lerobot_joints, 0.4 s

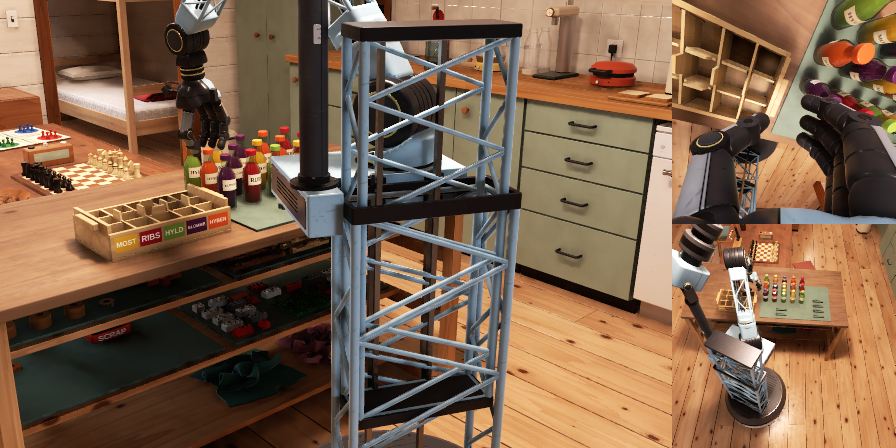R joints -42 30 -10 108 -5 41 82, 608 313 1012, 10 -11 -99, 69 -71 14, 41, tips 0 -32 176, 30 30 178, 0 32 178, -30 31 178. Torso joints 543. Base. Camera -1354 562 1464, 90 -28 -33, -30 -96 0
{"j1.pos": -41.5, "j2.pos": 29.6, "j3.pos": -10.3, "j4.pos": 108.3, "j5.pos": -4.6, "j6.pos": 41.2, "j7.pos": 82.2, "grip.pos": 27, "thumb_x.pos": 0.0, "thumb_y.pos": -32.0, "thumb_z.pos": 175.7, "index_x.pos": 30.3, "index_y.pos": 30.3, "index_z.pos": 177.9, "middle_x.pos": 0.0, "middle_y.pos": 32.0, "middle_z.pos": 178.1, "ring_x.pos": -30.3, "ring_y.pos": 30.5, "ring_z.pos": 178.2, "t1.pos": 542.9, "forward.pos": 0.0, "left.pos": 0.0, "turn_left.pos": 0.0}

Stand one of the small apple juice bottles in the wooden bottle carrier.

{"j1.pos": -39.4, "j2.pos": 28.8, "j3.pos": -9.4, "j4.pos": 108.3, "j5.pos": -4.4, "j6.pos": 41.8, "j7.pos": 78.1, "grip.pos": 46, "thumb_x.pos": 0.0, "thumb_y.pos": -47.6, "thumb_z.pos": 175.8, "index_x.pos": 30.3, "index_y.pos": 46.0, "index_z.pos": 177.8, "middle_x.pos": 0.0, "middle_y.pos": 46.5, "middle_z.pos": 178.2, "ring_x.pos": -30.3, "ring_y.pos": 45.2, "ring_z.pos": 178.1, "t1.pos": 542.9, "forward.pos": 0.1, "left.pos": 0.0, "turn_left.pos": 0.0}
